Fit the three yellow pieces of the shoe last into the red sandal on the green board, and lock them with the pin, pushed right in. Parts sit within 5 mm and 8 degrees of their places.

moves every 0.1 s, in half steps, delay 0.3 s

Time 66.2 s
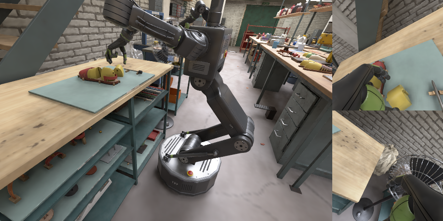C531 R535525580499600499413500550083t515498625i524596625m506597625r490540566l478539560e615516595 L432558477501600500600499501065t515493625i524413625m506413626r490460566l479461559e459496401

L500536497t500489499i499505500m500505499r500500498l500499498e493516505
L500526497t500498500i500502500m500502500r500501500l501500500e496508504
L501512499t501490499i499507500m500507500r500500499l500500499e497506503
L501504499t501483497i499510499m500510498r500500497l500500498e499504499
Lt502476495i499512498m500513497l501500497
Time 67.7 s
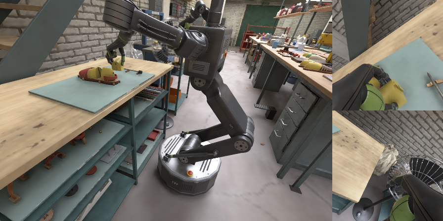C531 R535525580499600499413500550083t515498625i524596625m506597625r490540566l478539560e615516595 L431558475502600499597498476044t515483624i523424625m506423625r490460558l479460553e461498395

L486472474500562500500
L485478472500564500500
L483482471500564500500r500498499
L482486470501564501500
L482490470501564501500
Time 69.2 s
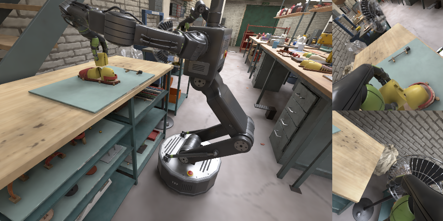C531 R535525580499600499413500550083t515498625i524596625m506597625r490540566l478539560e614516595 L417547452502600500466501406044t515483624i523424625m506423625r490457556l478458551e463509386

hold
hold
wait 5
L500498503
L500500506500502503500
L500502508500504503500
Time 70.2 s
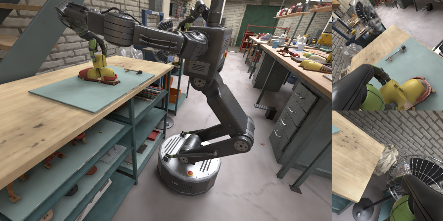C531 R535525580499600499413500550083t515498625i524596625m506597625r490540566l478539560e614516595 L416549451501600500463500407044t515483624i523424625m506423625r490457556l478458551e462509386

L502504507500504503500
L502506504
L501508499
L501508499
L501508499
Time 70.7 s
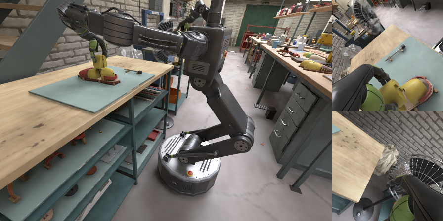C531 R535525580499600499413500550083t515498625i524596625m506597625r490540566l478539560e614516595 L416550452500600500461499408044t515483624i523424625m506423625r490457556l478458551e462509387

L501510499t501474494m500514496
L501510499
L503508500
L504508498
L504508498
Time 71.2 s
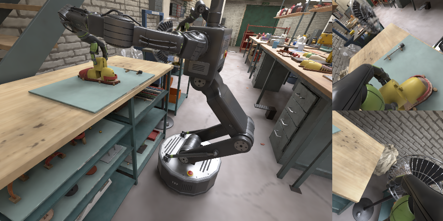C531 R535525580499600499413500550083t515498625i524596625m506597625r490540566l478539560e614516595 L416553452500600500461500408044t515483624i523424625m506423625r490457556l478458551e462511387

L503508500
L503508500
L501510499e503498497
L503510497e503496497
L504508498
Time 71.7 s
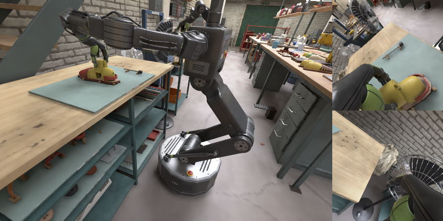C531 R535525580499600499413500550083t515498625i524596625m506597625r490540566l478539560e614516595 L416556452500600500461499408044t514483624i523424625m506423625r490457556l478458551e462512386

L503508500500498500500
L501510499
L503510497
L504508498
L503508500
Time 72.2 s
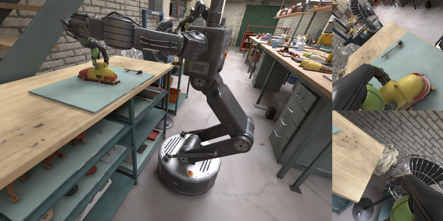C531 R535525580499600499413500550083t515498625i524596625m506597625r490540566l478539560e615516595 L417559452500600500462500408044t514483624i523424625m506423625r490457556l478458551e462512385

L503508500
L503510497
L503510497
L503508500
L503508500
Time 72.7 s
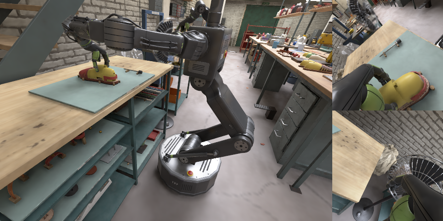C531 R535525580499600499413500550083t515498625i524596625m506597625r490540566l478539560e614516595 L417562452500600500462500408044t514483624i523424625m506423625r490457556l478458551e463513385

L501508499
L501508499
L503506500t503474494
hold
L501506499
